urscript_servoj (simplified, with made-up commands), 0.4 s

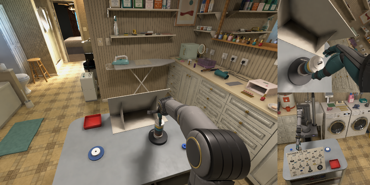R joints 35 13 26 103 -21 30 23, 539 -104 1022, 0 0 -100, 94 -33 0, 70, tips 13 -2 104, 17 81 106, 3 80 106. Torso joints 541. Base. Camera 27 139 1537, 84 -19 -51, -22 -98 0
servoj([0.6113, 0.2311, 0.4477, 1.7965, -0.3701, 0.5197, 0.3939])
rq_move(33)
set_thumb([0.013, -0.002, 0.104])
set_index([0.017, 0.081, 0.106])
set_middle([0.003, 0.080, 0.106])
set_torso([0.541])
set_base([0.000, 0.000, 0.0000])

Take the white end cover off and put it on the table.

servoj([0.5884, 0.2547, 0.4225, 1.8325, -0.4146, 0.4637, 0.4383])
rq_move(34)
set_index([0.017, 0.080, 0.106])
